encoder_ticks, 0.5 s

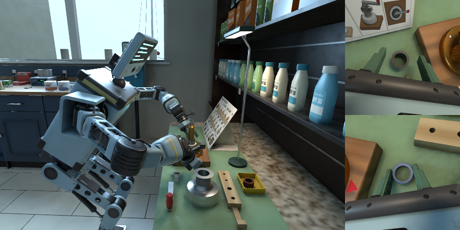R joints 114 49 -99 110 -137 46 54, 601 -168 17, 58 30 -75, 45 -89 -1, 43. L joints 121 52 -101 118 49 -49 -128, 578 168 59, 56 -32 -76, -48 -87 1, 70. Torso joints 258. Base. Camera 480 -1055 559, -3 96 -28, 100 4 1
3345,2607,921,3305,491,2570,2664,43,3429,2642,896,3385,2608,1493,597,70,258,0,0,2048

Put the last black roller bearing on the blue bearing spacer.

3372,2617,936,3327,531,2595,2646,33,3429,2642,896,3386,2608,1493,597,70,258,0,0,2048
